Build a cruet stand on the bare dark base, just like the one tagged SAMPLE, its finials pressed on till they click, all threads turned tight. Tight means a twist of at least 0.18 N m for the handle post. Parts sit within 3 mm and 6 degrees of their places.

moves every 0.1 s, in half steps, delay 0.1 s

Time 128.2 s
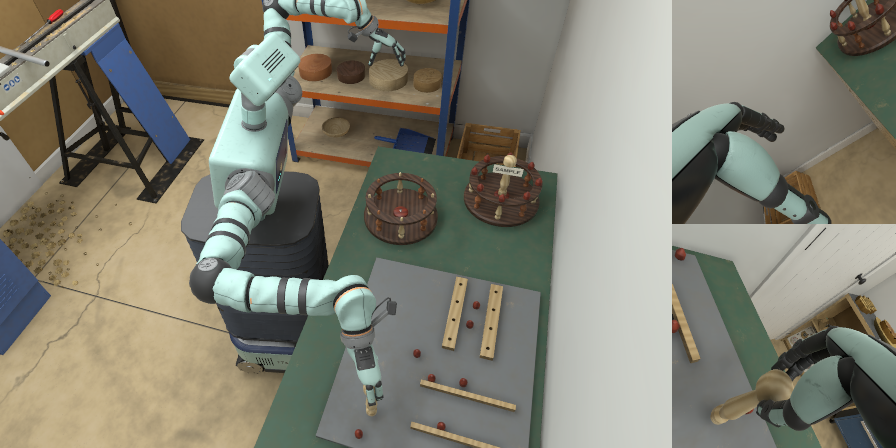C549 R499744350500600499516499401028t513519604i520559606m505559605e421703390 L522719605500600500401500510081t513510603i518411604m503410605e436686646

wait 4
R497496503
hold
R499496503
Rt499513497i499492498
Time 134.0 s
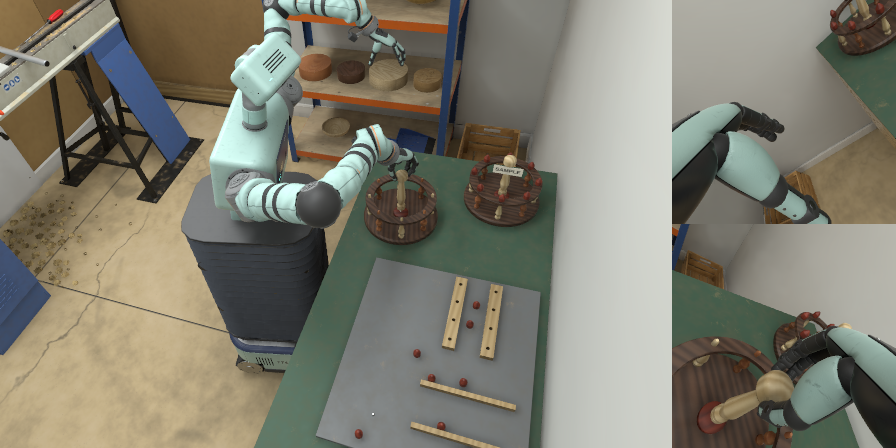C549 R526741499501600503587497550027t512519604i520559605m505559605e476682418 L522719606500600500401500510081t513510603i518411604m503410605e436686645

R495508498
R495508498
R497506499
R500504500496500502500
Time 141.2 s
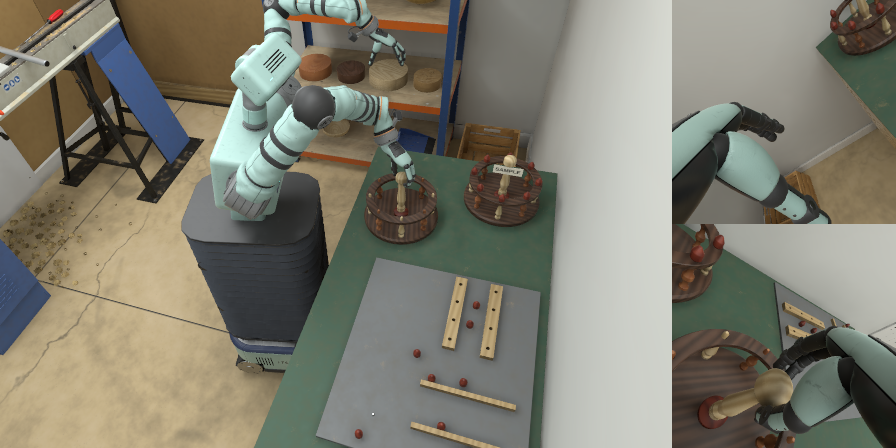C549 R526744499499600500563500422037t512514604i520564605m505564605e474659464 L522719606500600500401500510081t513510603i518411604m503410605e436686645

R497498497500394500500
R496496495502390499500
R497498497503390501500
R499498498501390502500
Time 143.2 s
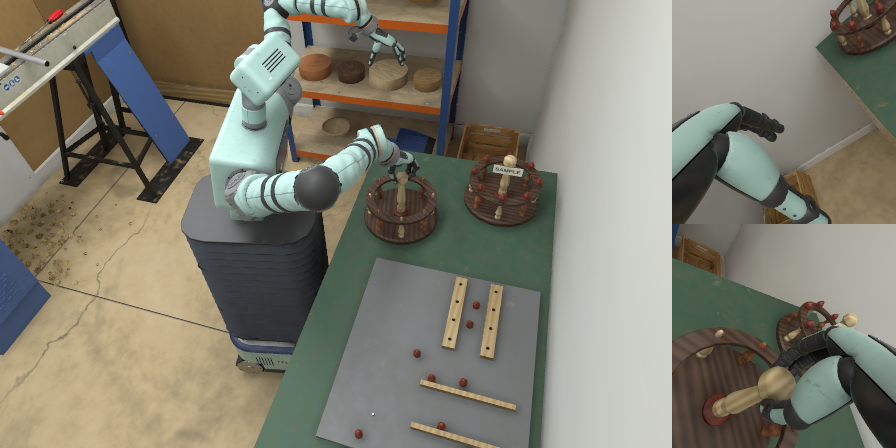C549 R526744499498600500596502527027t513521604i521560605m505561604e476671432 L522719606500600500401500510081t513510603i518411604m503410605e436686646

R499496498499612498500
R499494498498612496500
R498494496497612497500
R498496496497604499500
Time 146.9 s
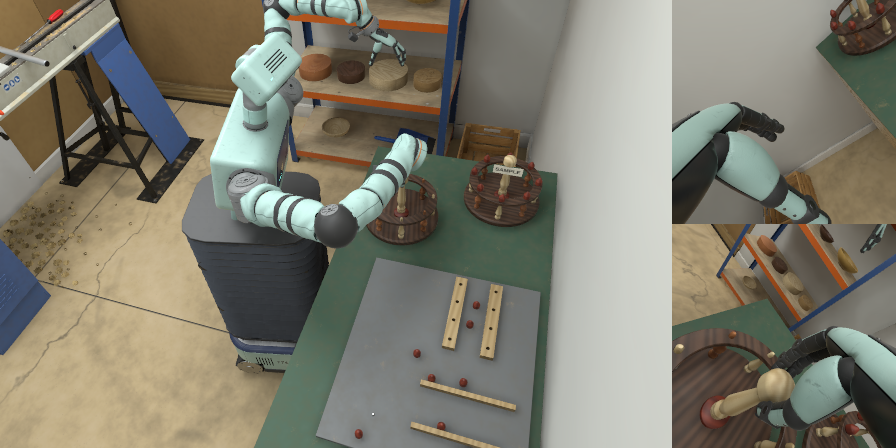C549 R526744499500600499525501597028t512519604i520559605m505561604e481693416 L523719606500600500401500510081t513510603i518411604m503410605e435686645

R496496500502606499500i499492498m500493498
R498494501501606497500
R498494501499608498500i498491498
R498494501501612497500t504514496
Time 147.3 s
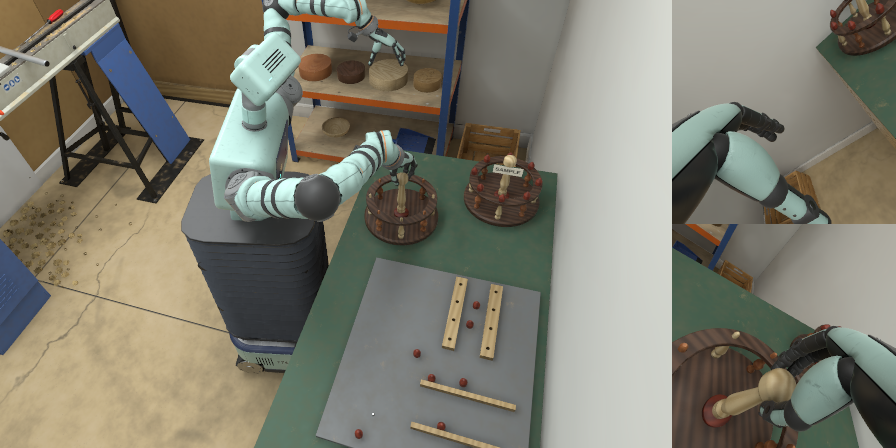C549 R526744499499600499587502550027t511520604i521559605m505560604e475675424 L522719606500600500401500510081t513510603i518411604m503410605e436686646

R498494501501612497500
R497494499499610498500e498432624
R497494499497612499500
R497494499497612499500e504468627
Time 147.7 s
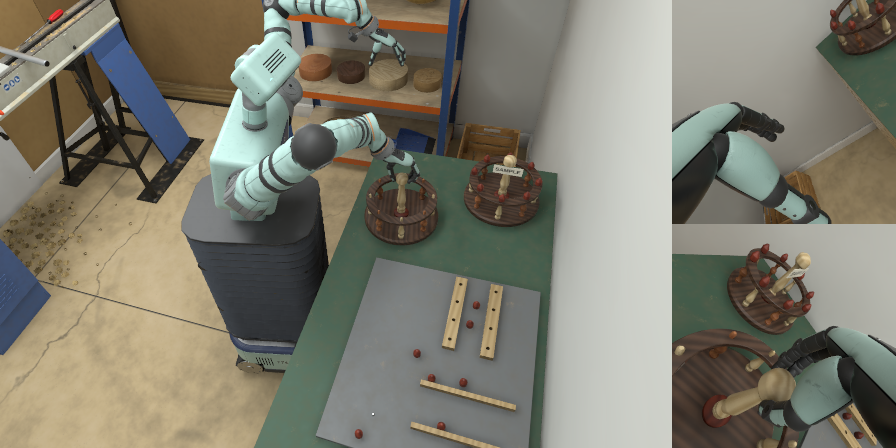C549 R526744499498600501595502469027t513520604i520559605m505560604e474661449 L522719606500600500401500510081t513510603i518411604m503410605e436686645

R497494499497612499500
R497494499497594499500t501509498i499494499m500496499
R497494499497552499500t500502500i500499500m500499500
Rt500499500i500501500m500501500
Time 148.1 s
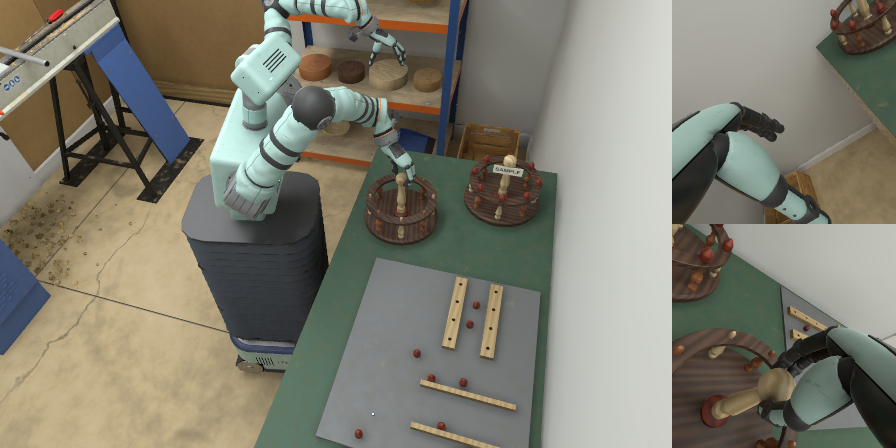C549 R526744499499600500557501418028t512519604i520560605m505561605e474659469 L523719606500600500401500510081t513510603i518411604m503410605e436686645

Rt500499500i500502500m500501500
Rt501498500i500502500m500502500
Rt500498500i500503500m500503500
Rt500498500m500502500
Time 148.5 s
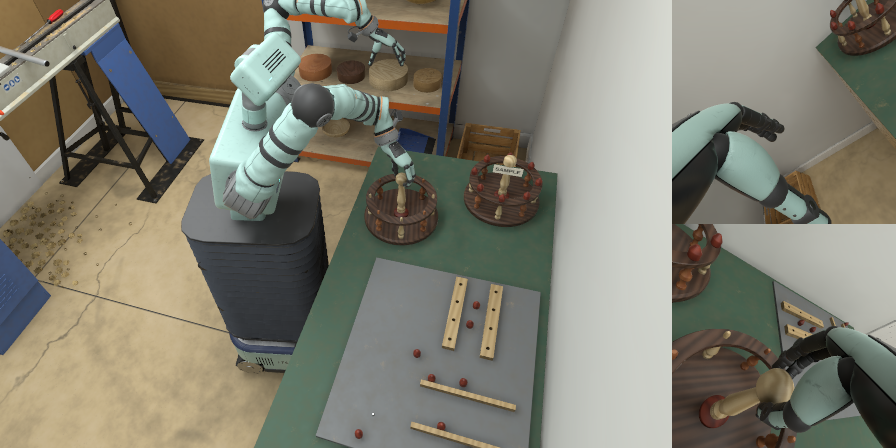C549 R526744499499600500557500418033t512517604i520562605m505563605e474659469 L522719606500600500401500510081t513510603i518411604m503410605e436686645

R497498499t500498500
R497498497500482500500t500498500
R497498497500440500500
R497498497502406499500i500501500m500501500e512518389
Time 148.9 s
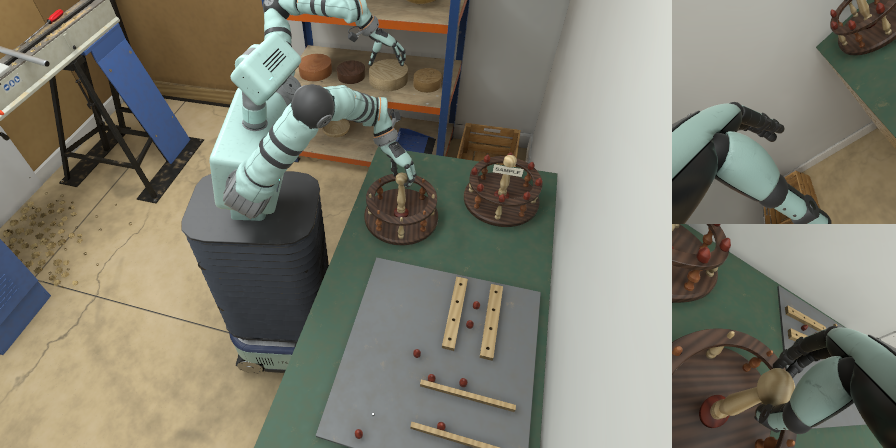C549 R526744499499600499572500431036t512515604i520564605m505564605e474659463 L522719606500600500401500510081t513510603i518411604m503410605e436686646

R497498497502392499500
R498498496502388499500
R499496498501388502500
R497496499501390502500
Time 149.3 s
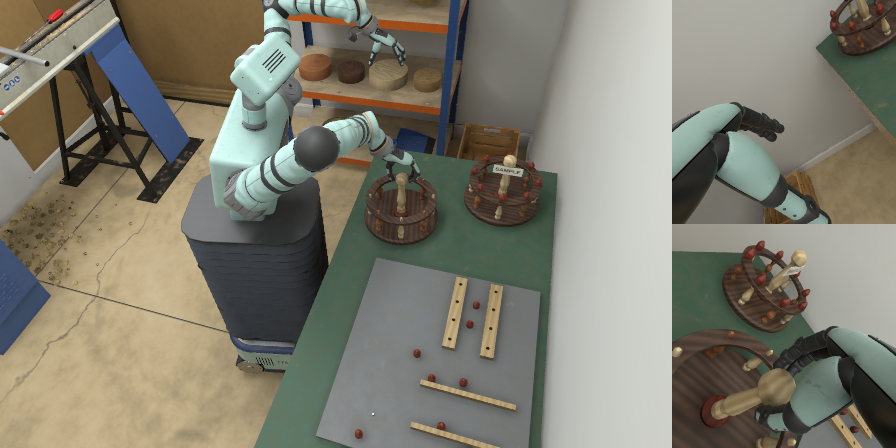C549 R526744499499600499600501507038t512515604i520565605m505565605e476669435 L522719605500600500401500510081t513510603i518411604m503410605e436686646

R497498497502390499500
R498498496502390499500
R500498496502392499500
R501498497503392501500t500504500i500496500m500497500
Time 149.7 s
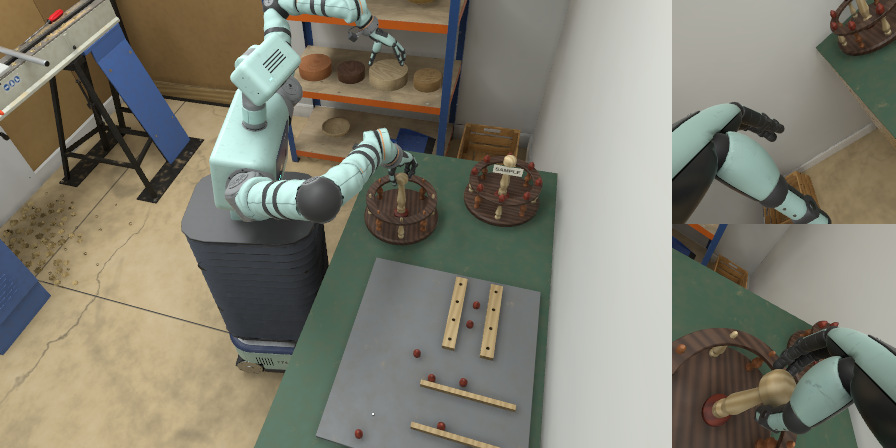C549 R526744499500600498563502578038t512515604i520565605m505565605e477685418 L522719606500600500401500510081t513510603i518411604m503410605e436686646

R499498498503392501500i500495500m500496500
R498498501503402501500t500504500i500495500m500496500
R498496501503444503500t501500500i500499500m500500501
R496496502503496501500t501505499i499498499m500498499
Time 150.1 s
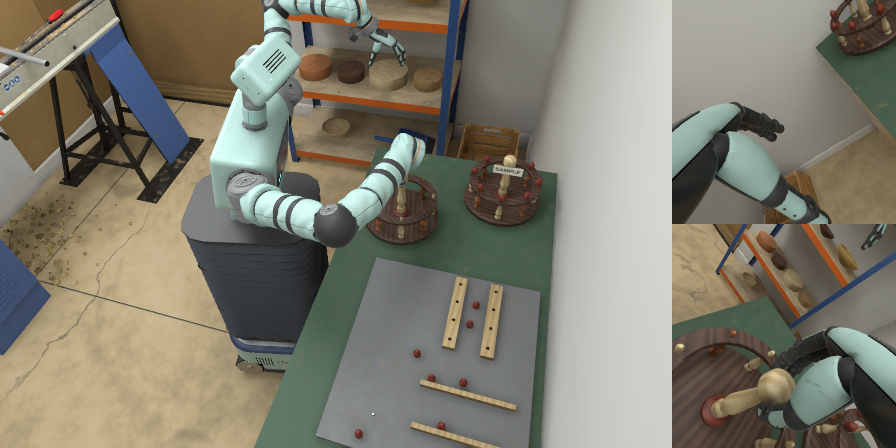C549 R526744499501600499505501600031t513518604i520561606m505561605e483697417 L523719606500600500401500510081t513510603i518411604m503410605e436686645

R496498500500554500500t501511498i499495499m500496499e477466492
R495498498500594500500t501516497i499493499m500493498
R496496500502606499500i499493499
R498496501502606499500t502514497i499491498m500492498e472412538
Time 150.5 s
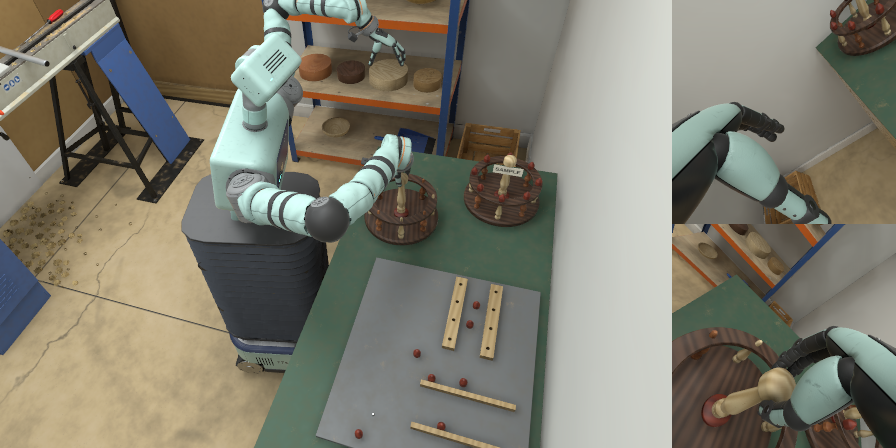C549 R526744498500600499557501582028t512520604i520560605m505561605e477686417 L522719606500600500401500510081t513510603i518411604m503410605e435686645

R498496501500608500500
R498494501500610500500t503514497i499491498
R498494501501612497500
R498494501498612496500
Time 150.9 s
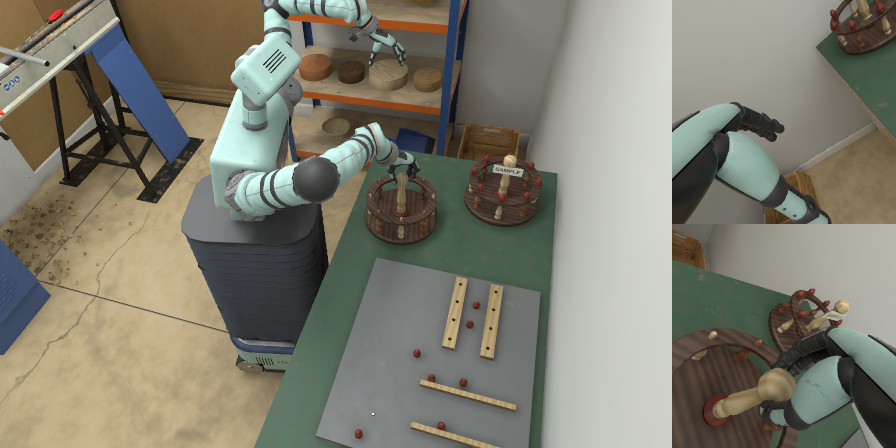C549 R526744499498600500599502514027t511520604i520559605m506560605e475669433 L523719606500600500401500510081t513510603i518411604m503410605e436686645

R498494501497612499500t504513497i499493498m499494498
R497496499497612499500t504512497
R497496499497612497500t503511498i499494499m500495499
R497494499497602499500t503510498
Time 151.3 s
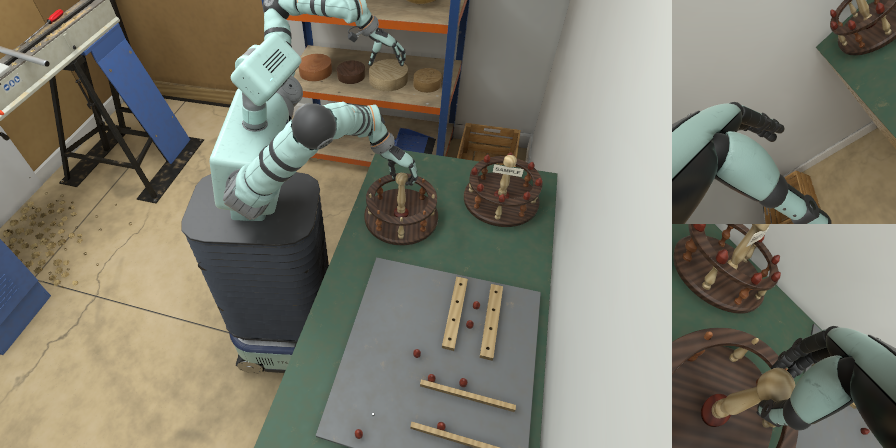C549 R526744499499600500577501436027t513520604i521559605m505560605e474659461 L522719606500600500401500510081t513510603i518411604m503410605e436686645

R497494499499560498500t502512497i498493499
R497494499499520498500
Rt502510497
Rt502509498i499494498m500495498
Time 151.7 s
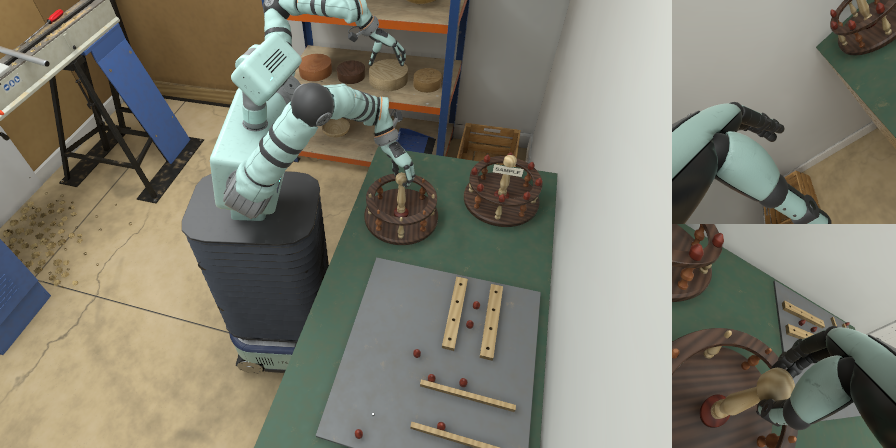C549 R526744499499600500557501418028t513520604i520560606m506560605e473659469 L522719606500600500401500510081t513510603i518411604m503410605e436686645

Rt502508499i499494499m500496499
hold
Rt502512498i499493499
R495494498t501511497m500495498
Rt501508498i500495499m500496499
R497494499t501505499i500496499m500498499
Rt501504499i499497499
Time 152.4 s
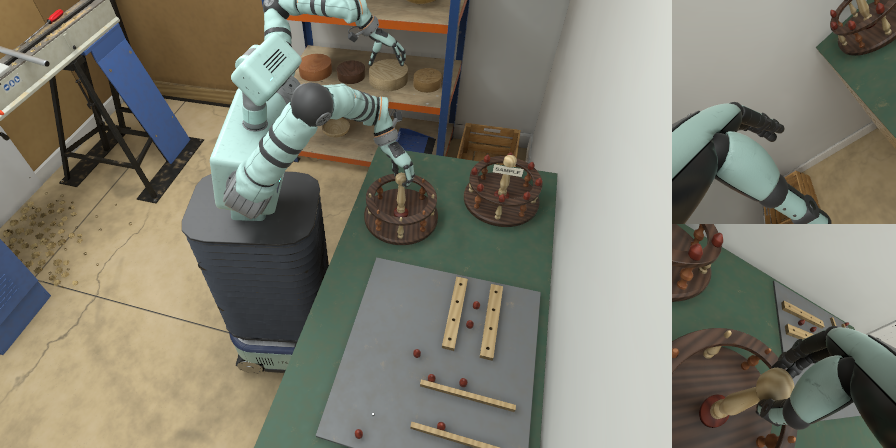C549 R526744499499600500557500418029t513519604i520560606m506560605e473658470 L522719606500600500401500510081t513510603i518411604m503410605e436686645

Ri499497499
Rt500502500i500498500m500499500
Rt500501500i501500500m500499500
Rt500499500i500501500m500501500
Rt500498500i500502500m500502500
Rt500498500i500502500m500502500
Rt500497500i500503500m500503500
Rt500497500i500503500m500503500
Rm500502500
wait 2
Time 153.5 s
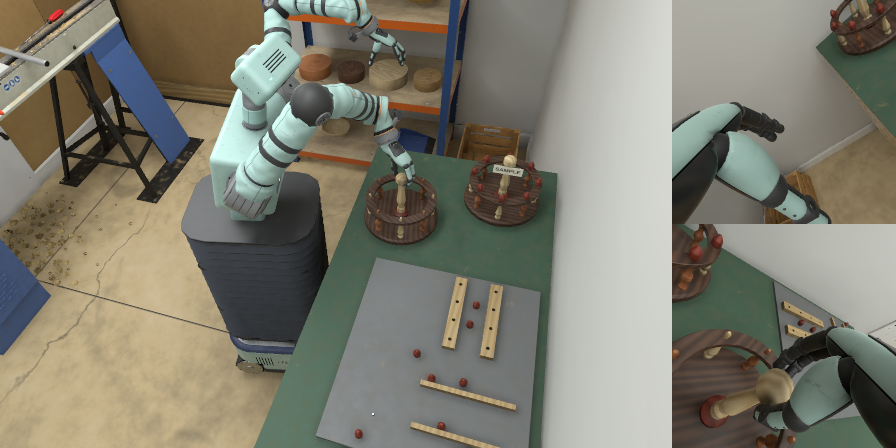C549 R526744499499600500557500418038t513515605i521565606m506565606e473658469 L522719606500600500401500510081t513510603i518411604m503410605e436686646

R497498497500472500500i499500500
R497498497500426500500
R497498497500398500500
R497496497502390499500
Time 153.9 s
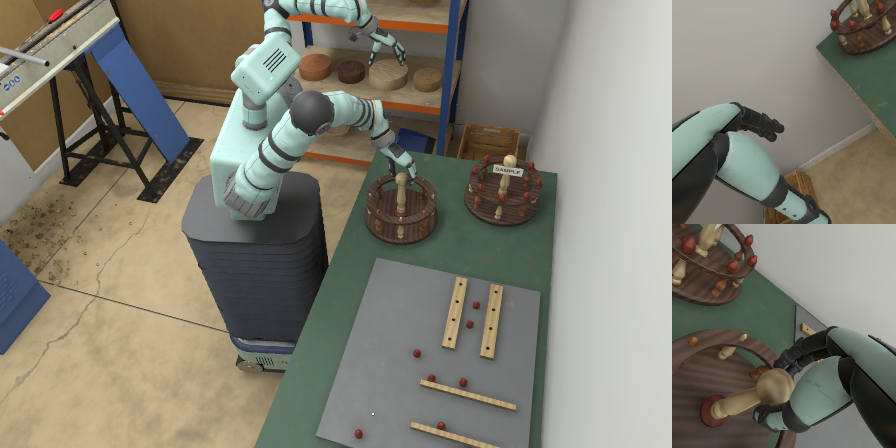C549 R526744499499600499582501443038t513514605i520565606m506565606e473659462 L522719606500600500401500510081t513510603i518411604m503410605e436686645

R498496496502390499500
R499498498500390500500
R497498499500388500500
R497498499503388501500
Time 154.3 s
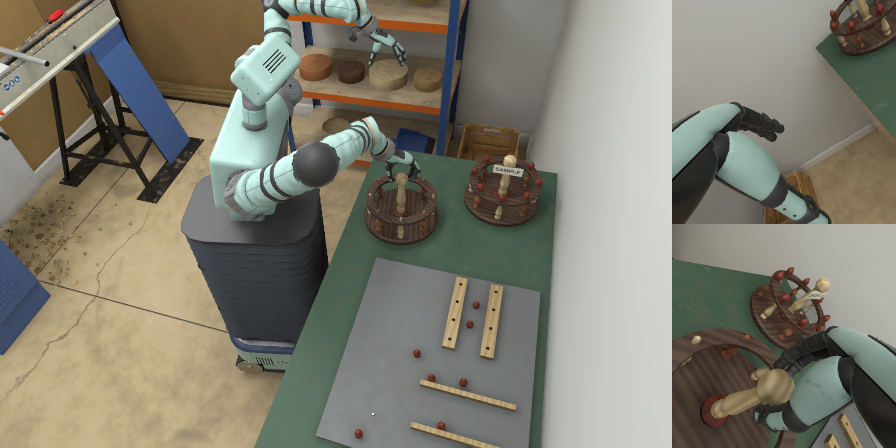C549 R525744499499600498594501533038t513514605i520565606m506565606e475673428 L522719606500600500401500510081t513510603i518411604m503410605e436686645

R498498496503392501500
R500496496502394499500
R501496497502392499500t499505500i500494500m500494500
R499498498503390501500
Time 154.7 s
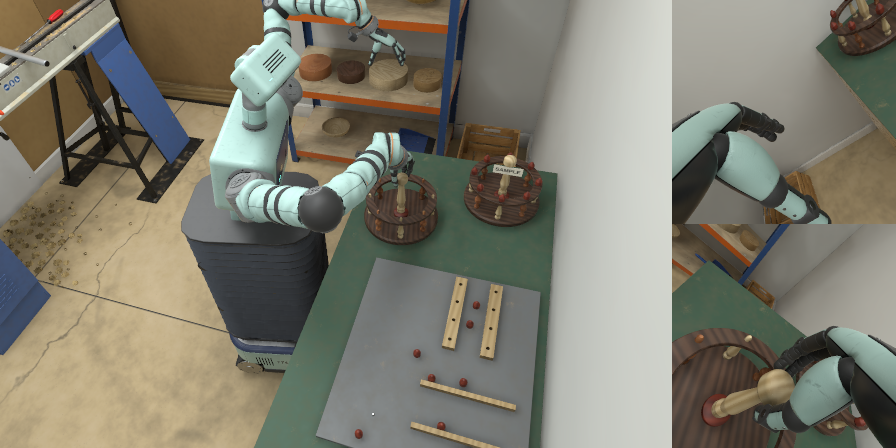C549 R526744498501600498550502587038t513514605i520565606m506565606e477685418 L522719606500600500401500510081t513510603i518411604m503410605e436686645

R498498501503414503500
R496498502503458503500t500503499i500498499m500498499
R496498500501514502500t501509498i500496499m500496498e492488497
R496496500500568500500t501515496i499493498m500494497
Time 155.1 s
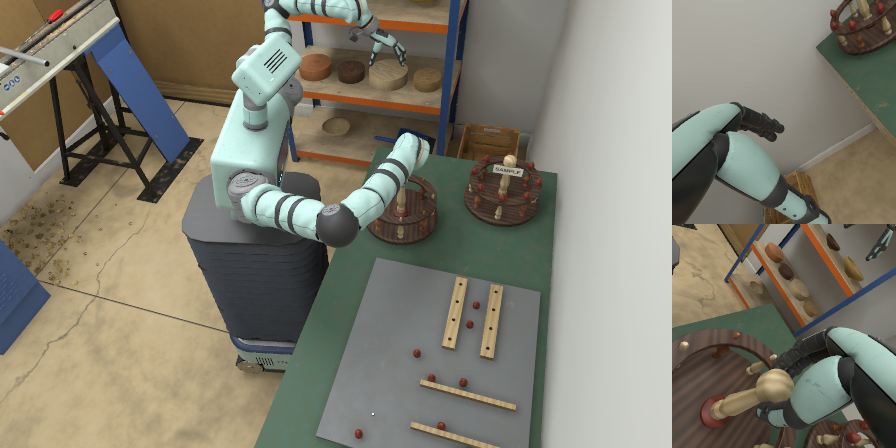C549 R526744499500600499510501600030t512518604i520560605m505560605e482696417 L523719606500600500401500510081t513510603i518411604m503410605e435686645

R496496500499600498500t502515497
R496496500501608497500t502516496i499492498m499492498
R496496502502606499500
R498496501502608499500t503514497e486414569
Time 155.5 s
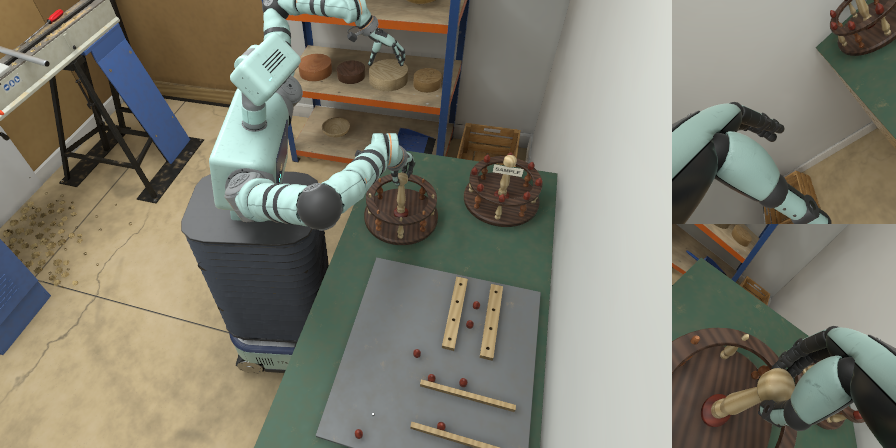C549 R526744499499600499576501565027t511520604i520560605m505560605e475679421 L522719606500600500401500510081t513510603i518411604m503410605e436686646

R498494501500612500500
R498494501499612498500
R498494501499612498500
R497494499498612496500e501452630
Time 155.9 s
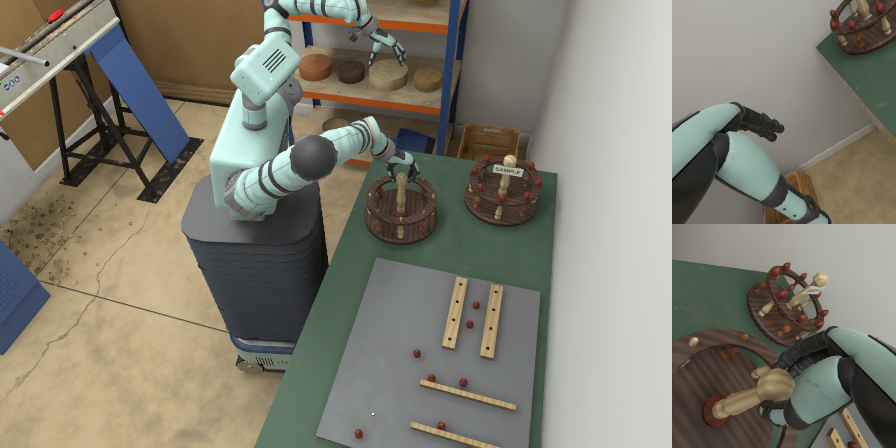C549 R526744499498600501599502487027t512520604i520560605m505560605e474663443 L522719606500600500401500510081t513510603i518411604m503410605e436686646

R497494499497612497500t503513497i499493499m501493498e504470627
R497494499497612499500t502512497m501494498
R497496499497590499500t501507498i499496499m500497499
R497496499499546498500t500501500i500499500m499500500
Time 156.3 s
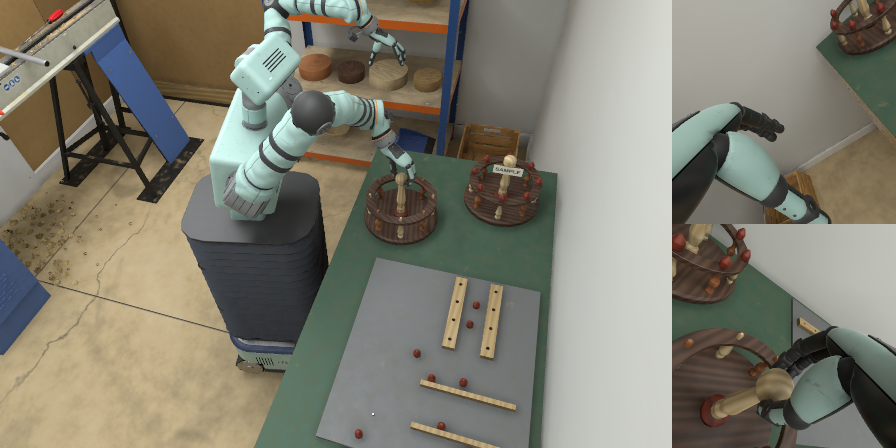C549 R526744499499600500562501421028t512520604i520560605m505560605e474658467 L522719606500600500401500510081t513510603i518411604m503410605e436686646

Rt500499500i500501500m499501500
R497496497500502500500t500498500i500501500m500501500
Rt500498500i500502500m500502500
Rt500498500i500503500m500503500
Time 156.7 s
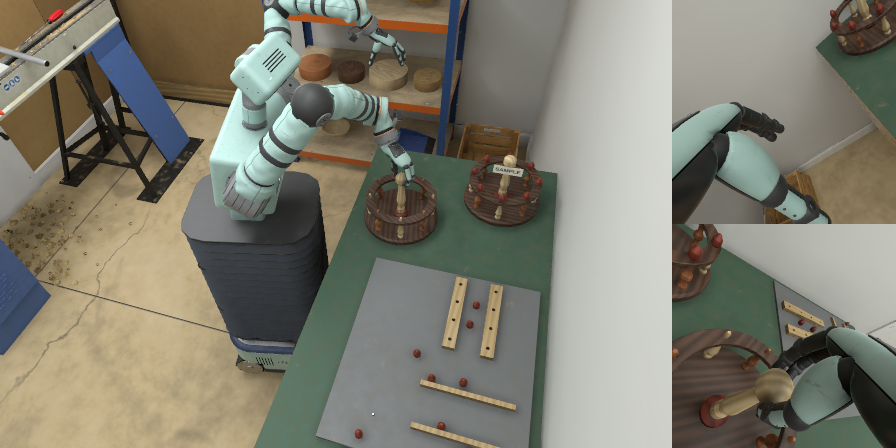C549 R526744499499600500557501418032t512517604i520562605m505562605e473658469 L522719606500600500401500510081t513510603i518411604m503410605e436686646

Rt500498500i500503500
Rt500497500i500502500
hold
Rt501498500
R497496497500480500500m501501500
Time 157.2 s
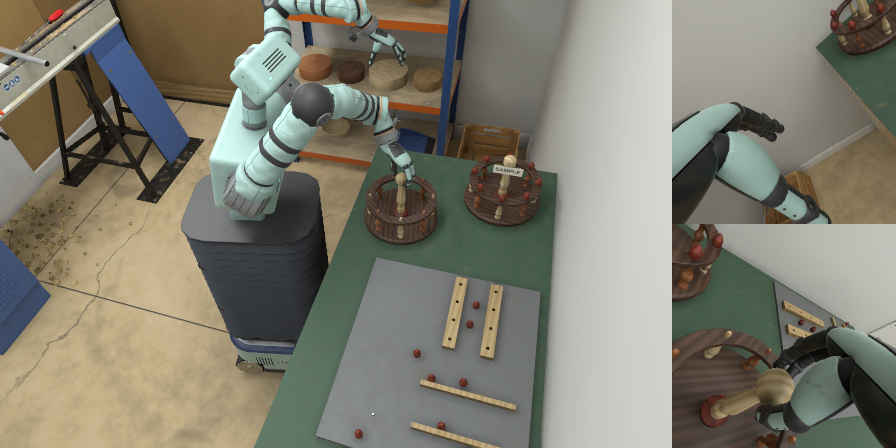C549 R526744499499600500557501418037t512515604i520565605m505564605e474658469 L522719606500600500401500510081t513510603i518411604m503410605e436686646

R499496498500436500500
R499498498500402500500
R497498497502390499500
R496498495502390499500
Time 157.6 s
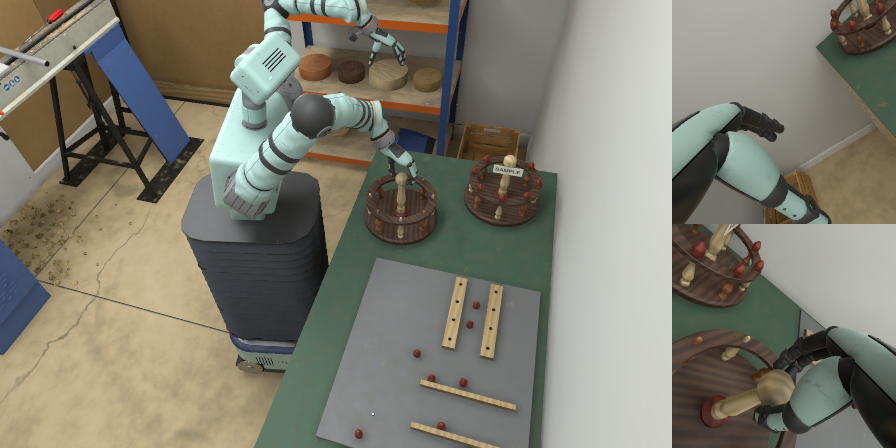C549 R526744499499600499591501458038t513514604i520565605m506565605e475662449 L522719606500600500401500510081t513510603i518411604m503410605e436686646

R497498497500390500500
R497498499500390500500
R499498498503388501500
R498496496503390501500
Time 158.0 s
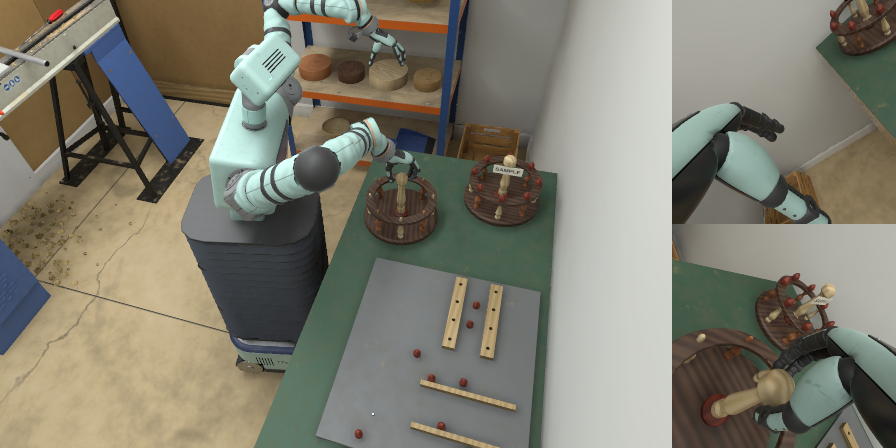C549 R525744499499600498592502539038t513514604i520565605m506565605e476676424 L522719606500600500401500510081t513510603i518411604m503410605e436686646

R498496496502392499500
R499498498502392499500t500504500i500495500m500495500
R499498498503392501500t500505500
R500498500503406503500i500495500m500495500
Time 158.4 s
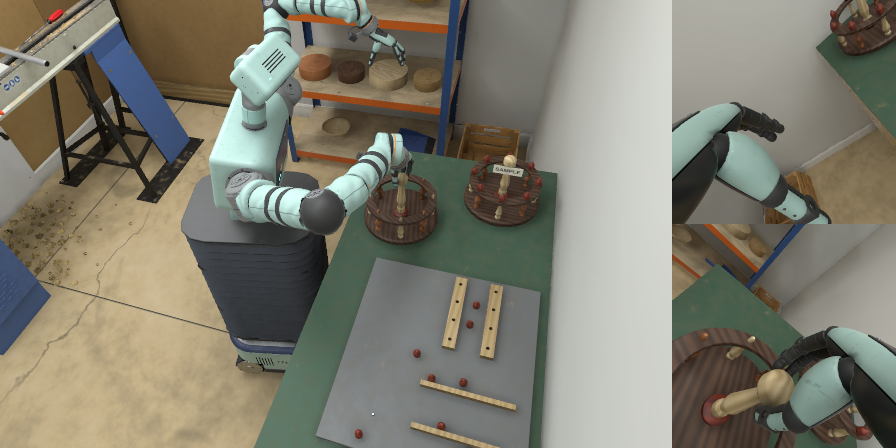C549 R526744499501600498535502594035t513515604i520562605m506563606e481693416 L522719606500600500401500510081t513510603i518411604m503410605e436686646

R498498501503448503500t500501500i499499500m500499500
R496498500503502501500t500505499i499497499m500497499
R495496498500558500500t501512498i499494499m500495498
R495496498499596498500t501516496i499493498m499493497e460430497
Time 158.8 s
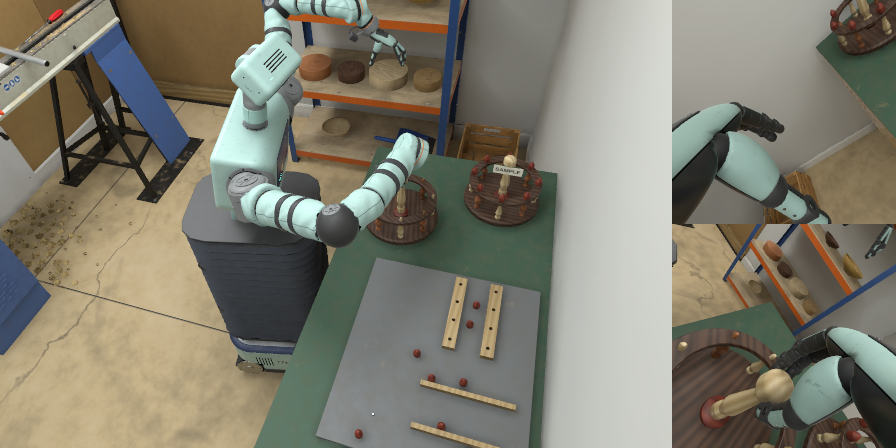C549 R526744499500600499514501599030t513518604i520560605m506560605e481694416 L523719606500600500401500510081t513510603i518411604m503410605e435686645

R496496500500606500500t502514497
R497496499502606499500t502515496i499491498m500491497
R498496501502610499500e483412562
R498494501501612497500
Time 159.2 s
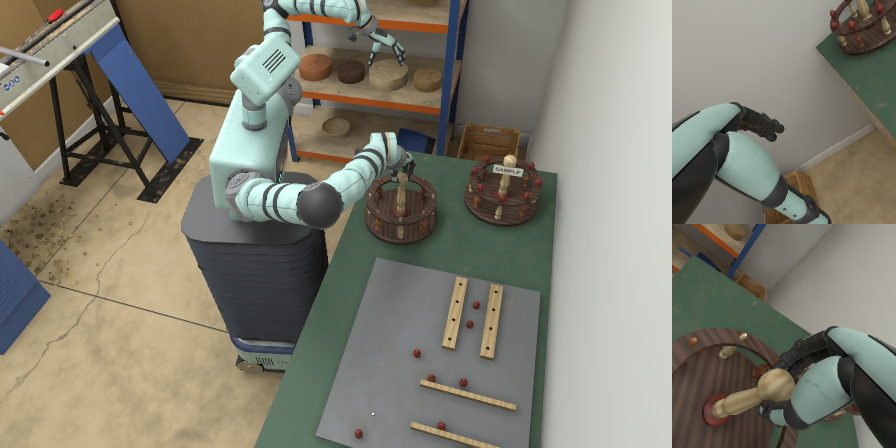C549 R526744499499600499573501568027t512520604i520560605m505560605e476681420 L522719606500600500401500510081t513510603i518411604m503410605e436686645

R498494501499612498500
R497494499499612498500
R497494499497612499500
R497494499497612499500e501462632
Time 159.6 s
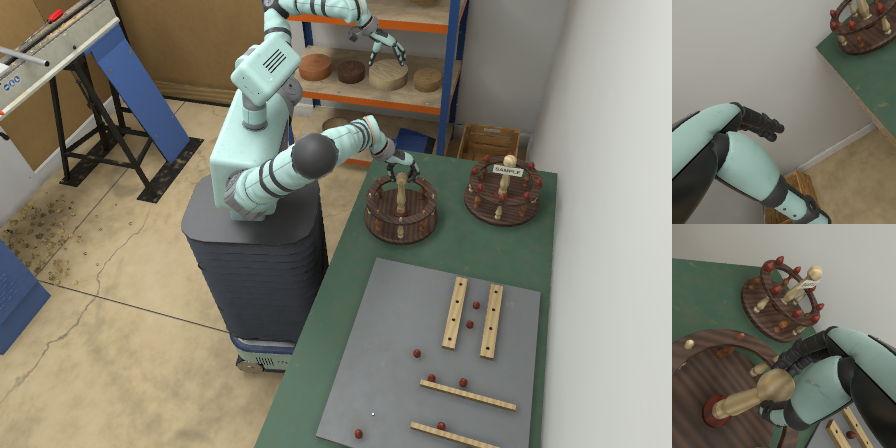C549 R526744499498600501598502481027t512520604i520559605m506560605e474662448 L522719606500600500401500510081t513510603i518411604m503410605e436686645

R497494499497612499500
R497494499497596499500e501494606
R497494499497556497500t503514497m499492498
R497494499499518498500
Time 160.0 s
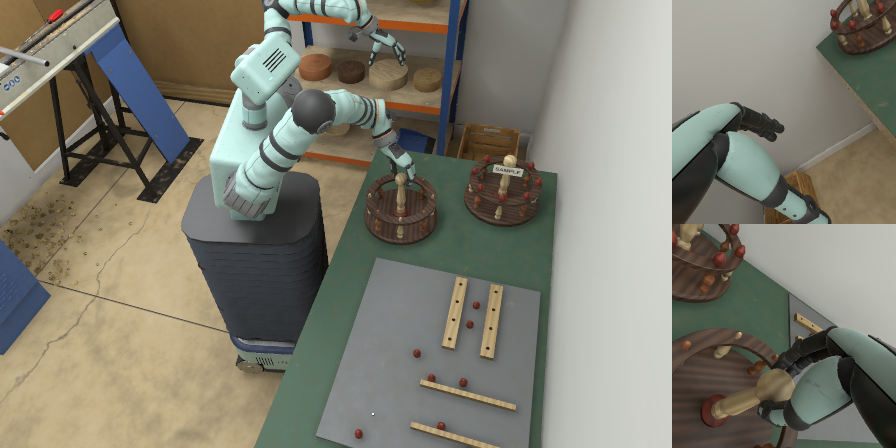C549 R526744499499600500560501420027t512520604i520559605m506560605e474659468 L522719606500600500401500510081t513510603i518411604m503410605e436686645

R497494497i499493499
Rt503513497m500493498
Rt501509498i499496499m500496499
Rt500502500i500499500m500499500
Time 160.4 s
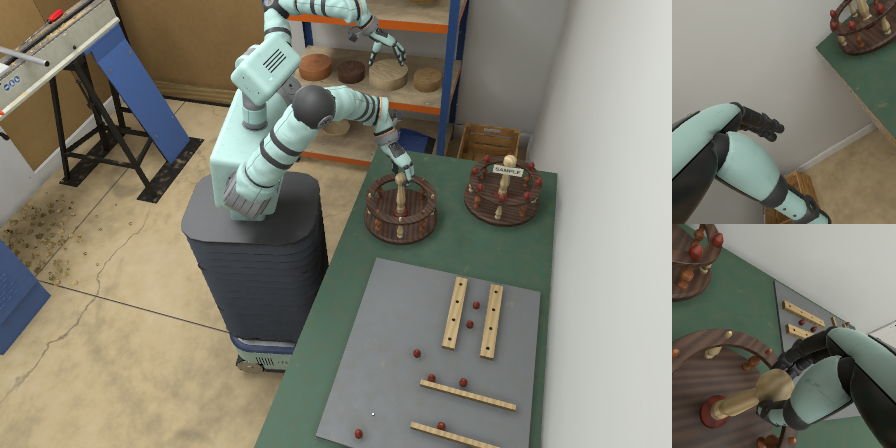C549 R526744499499600500557501418028t513519604i520559606m505559605e474659468 L522719606500600500401500510081t513510603i518411604m503410605e436686645

Rt499500500i500501500m500501500
Rt499499500i500501500m500502500
Rt500498500i500502500m500502500
Rt500498500i500502500m500503500
Rt500497500i500503500m500503500
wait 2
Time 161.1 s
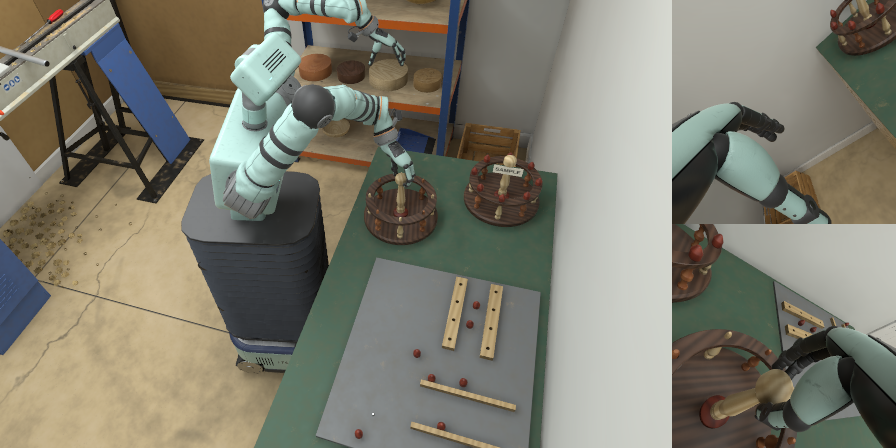C549 R526744499499600500557501418037t512515605i520564606m505565606e474659468 L522719606500600500401500510081t513510603i518411604m503410605e436686646

hold
R497498499500486500500
R497498497500446500500
R498498496500408500500
R497498497500392500500
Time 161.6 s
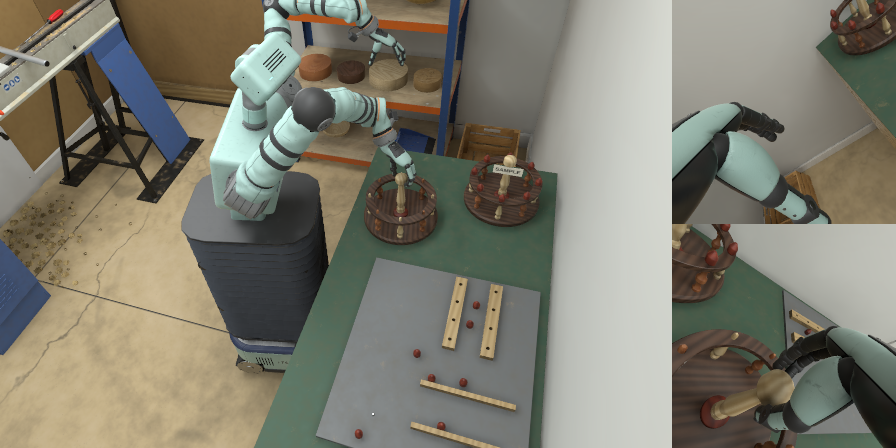C549 R526744499499600499578501437037t512515604i520564606m505565606e475660457 L522719606500600500401500510081t513510603i518411604m503410605e436686646

R496498495502390499500
R498498496502390499500
R499498498500390500500
R497498499501390502500
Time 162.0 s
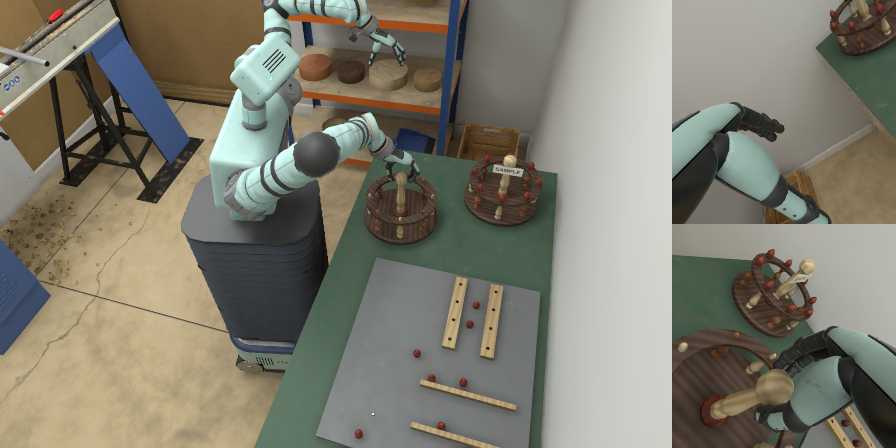C549 R526744499499600499600501505037t512515604i520564606m505565606e476668435 L522719606500600500401500510081t513510603i518411604m503410605e436686646

R497498497503388501500
R498496496503388501500
R501496497503390501500t500505500i500495500m500495500
R501498497503390501500t501504499i499497499m500498499
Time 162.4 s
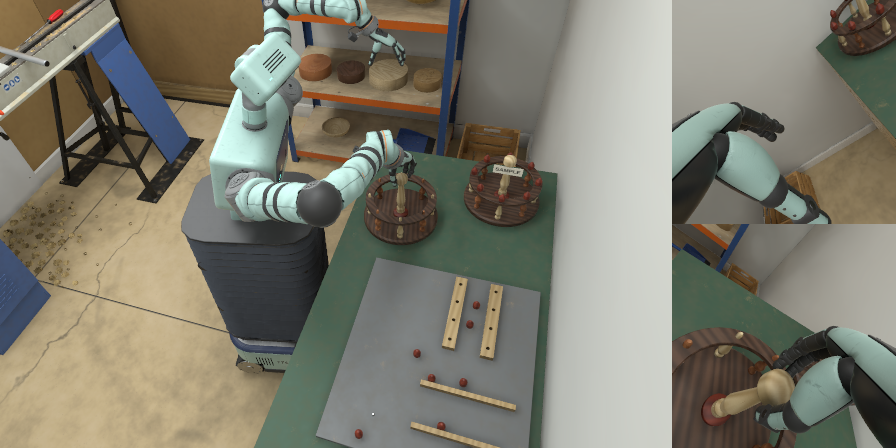C549 R525744499500600497555502583037t512515604i520564606m505565606e478689416 L522719606500600500401500510081t513510603i518411604m503410605e436686646

R498498501503402501500t500501500i500498500
R496498502503444503500t500501500i500498500m500499500
R496498500503496501500t500506499i500495499m500496499
R496498500500554500500t501513497i499492498m500493498
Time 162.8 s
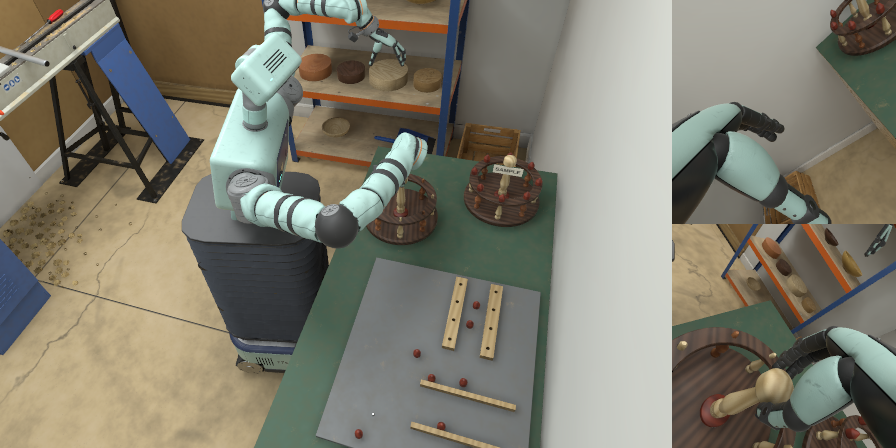C549 R526744499501600499504501600032t513517604i520561606m505562605e483698417 L523719606500600500401500510081t513510603i518411604m503410605e435686645

R497496499500594500500t502516496i499491498m500492498e462432497
R497496499502608499500
R496496500502610499500
R496496502502610499500
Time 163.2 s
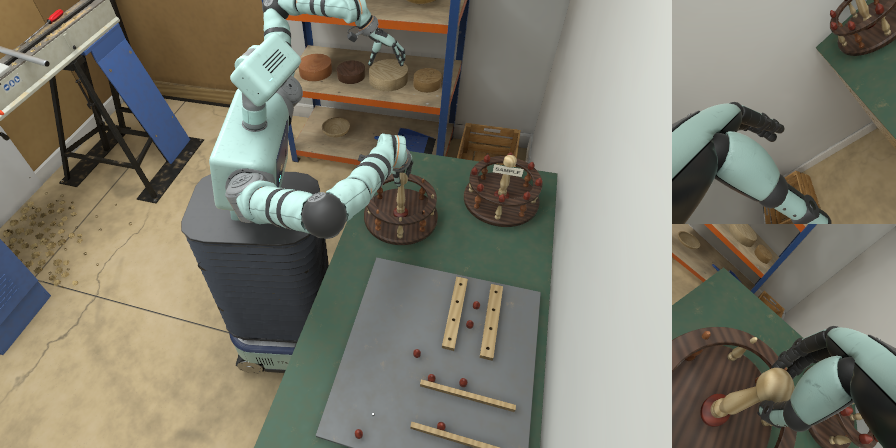C549 R526744499500600499566501575028t512520604i521560605m505560605e476681420 L522719606500600500401500510081t513510603i518411604m503410605e436686645

R498494501502612499500
R498494501499612498500e502422603
R498494501499612498500
R498494501499614498500
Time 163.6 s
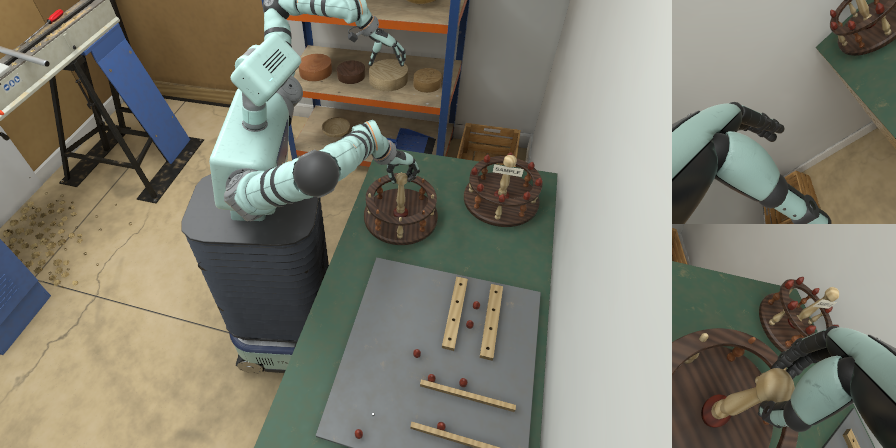C549 R526744499498600500600502503027t512520604i521559605m505560605e475665439 L522719606500600500401500510081t513510603i518411604m503410605e436686646

R498494501497614499500
R499494498497612499500
R499494498497598499500t503510498i499495499m500495499
R497494499497556499500t501502500i500499500m500499500
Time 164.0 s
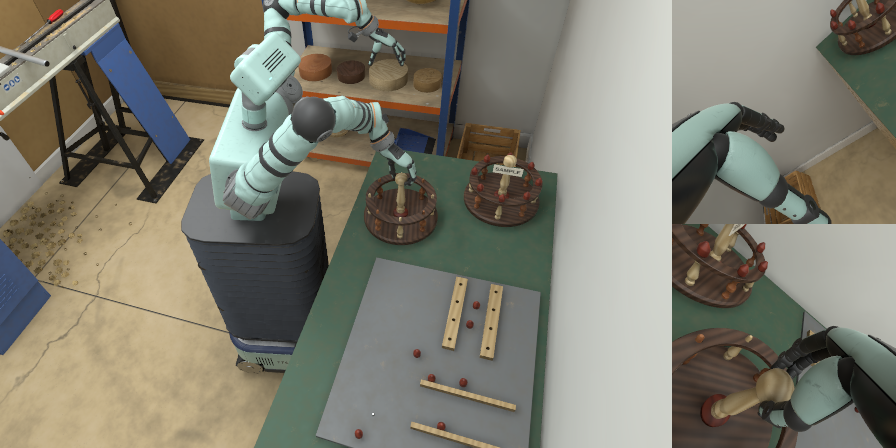C549 R526744499498600501575502434027t512519604i521559605m505559605e474659461 L522719606500600500401500510081t513510603i518411604m503410605e436686646

R497496499499518498500t500499500i500501500m500501500
R498496496t500499500i500501500m500501500
Rt500498500i500502500m500502500
R497496499t500498500i500503500m500503500
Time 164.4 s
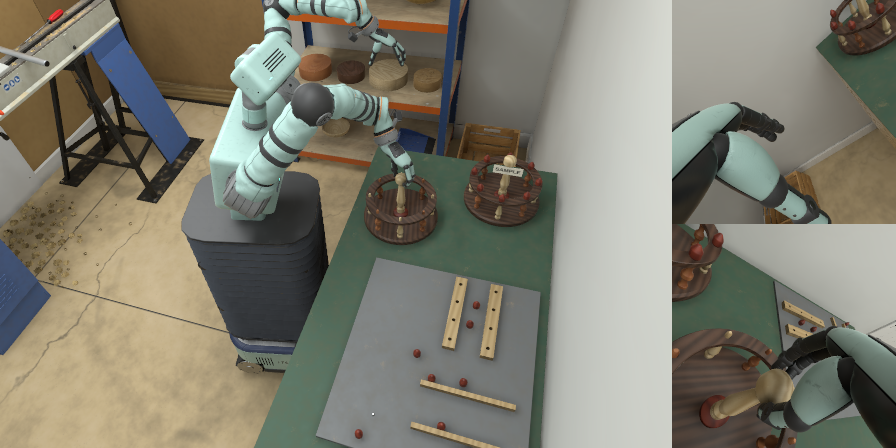C549 R526744499499600500557501418031t512517604i521561605m505561605e473658469 L522719606500600500401500510081t513510603i518411604m503410605e436686646

Rt500498500i500503500
hold
Rm500501500
Rt501499500i499501500
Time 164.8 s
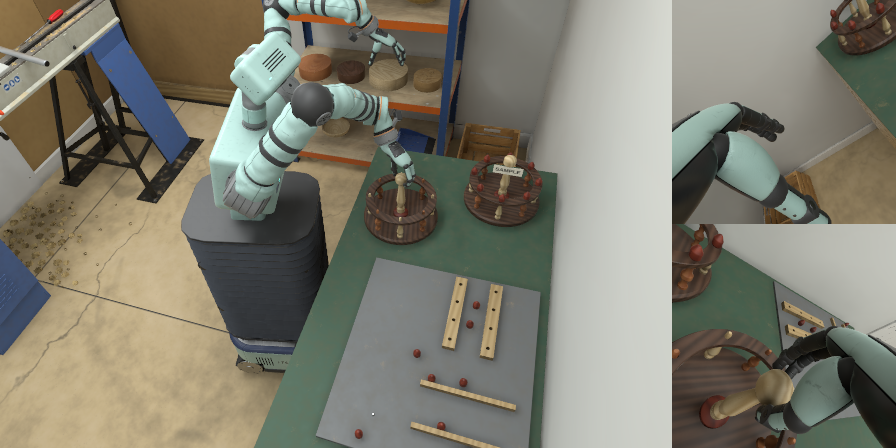C549 R526744499499600500557500418036t511515604i521564605m505564605e473658469 L522719606500600500401500510081t513510603i518411604m503410605e436686646

R497498497500486500500
R497498497500446500500
R497498499500408500500
R498496496500392500500
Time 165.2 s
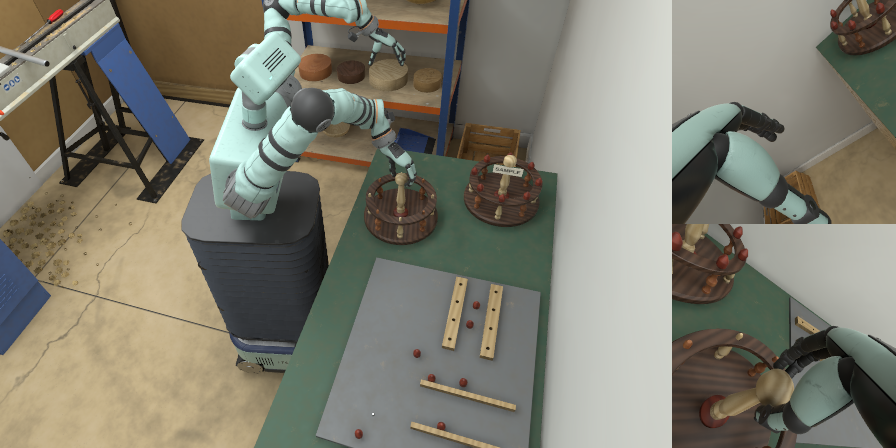C549 R526744499499600499583500445037t512515604i520564605m505564605e474659458 L522719606500600500401500510081t513510603i518411604m503410605e436686646

R498496496502388499500
R497498497503390501500
R497498497500390500500
R499498498502390499500
